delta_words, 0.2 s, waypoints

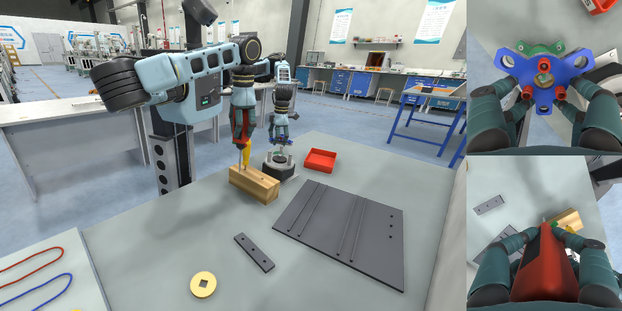R 29 219 606, 1 100 1, -24 -1 97, 16, tips 19 -15 129, 19 17 130, -19 19 131, -19 -17 130. L 212 374 917, -2 100 -1, 22 0 -97, 55, tips 18 35 131, 19 -36 131, -19 -17 131, -19 17 131. Base. Camera 476, 1 44 90, 100 -2 0

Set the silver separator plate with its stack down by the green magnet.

R up 1 tipaway 0 close 15t499527484i500459471m501457470r501542470 L right 2 down 46 away 10 tipaway 0 close 15t500485497i500524495m500522490r500478490 B500500500
